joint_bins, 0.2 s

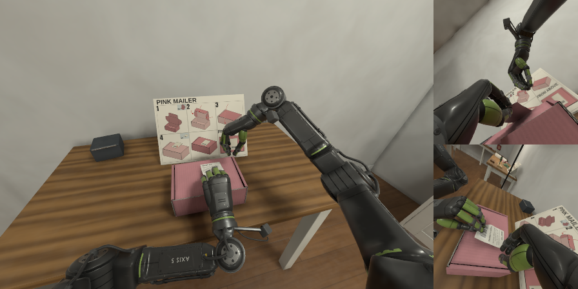R joints 68 37 -39 78 94 -93 -33, 535 -188 979, -9 10 -99, 35 94 7, 4, tips 15 37 124, 21 56 125, 4 57 125, -12 57 122, -27 59 109. L joints 51 0 -92 102 -57 -95 82, 468 -116 948, 94 -4 -34, -34 4 -94, 0, tips 16 -40 124, 21 -51 125, 5 -51 125, -13 -47 121, -28 -49 109. Torso joints 348. Base. Camera 108 -24 1334, 79 -20 -58, -25 -97 0

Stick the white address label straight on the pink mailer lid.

128 128 128 128 128 128 128 12 128 128 128 128 128 128 128 128 128 128 128 128 128 128 128 125 129 132 134 140 129 121 0 128 128 128 128 128 128 128 128 128 128 128 128 128 128 128 128 128 128 128
